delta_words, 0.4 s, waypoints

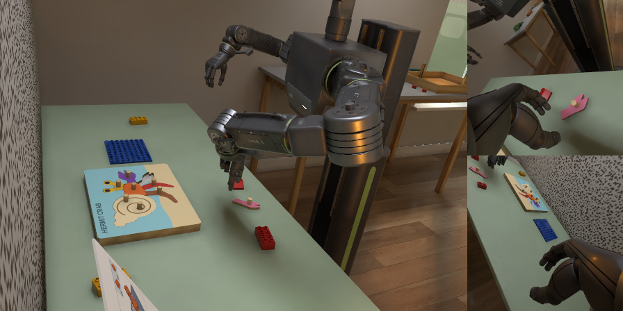R -19 390 1444, -2 100 3, -67 1 -74, 35, tips 13 15 105, 20 63 105, 6 63 106, -8 33 55, -18 33 50. L 61 497 896, 0 100 -4, -24 -4 -97, 36, tips 13 -15 105, 20 -64 105, 5 -64 105, -8 -34 55, -18 -33 50. Base. Camera 573, 5 42 90, 99 -12 0

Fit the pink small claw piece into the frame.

R left 1 away 1 tipaway 0t500499500m500500500l500500500 L right 53 down 8 away 13 tipaway 2 cw 12 open 1t499500500i500500500m500500500r500500499l500500500 B500500500
